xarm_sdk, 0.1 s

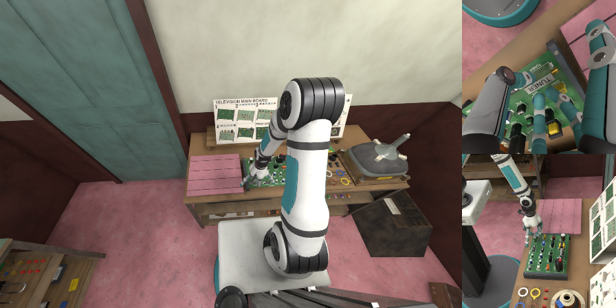R 441 -3 94, 0 0 -100, 100 1 0, 22, tips 0 -21 146, 93 -30 143, 10 15 146, -10 15 146, -94 -30 143. Base. Camera 17 181 909, 61 -5 -79, -8 -100 0
arm.set_servo_cartesian([440.7, -3.1, 94.2, 179.9, 0.1, 90.4])
arm.set_gripper_position(118)
arm.move_thumb(0.0, -20.7, 145.9)
arm.move_index(92.9, -30.2, 143.2)
arm.move_middle(9.8, 15.4, 145.9)
arm.move_ring(-9.9, 15.0, 145.8)
arm.move_little(-94.0, -30.4, 143.3)
base.move(0.0, 0.0, 0.0)

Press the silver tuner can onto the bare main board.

arm.set_servo_cartesian([435.1, -6.9, 129.5, 179.9, 0.1, 89.4])
arm.set_gripper_position(247)
arm.move_thumb(0.0, -32.7, 146.9)
arm.move_index(107.9, -35.2, 133.2)
arm.move_middle(18.8, 25.4, 146.9)
arm.move_ring(-18.9, 26.0, 146.8)
arm.move_little(-109.0, -35.4, 132.3)
base.move(0.0, -0.1, 0.0)
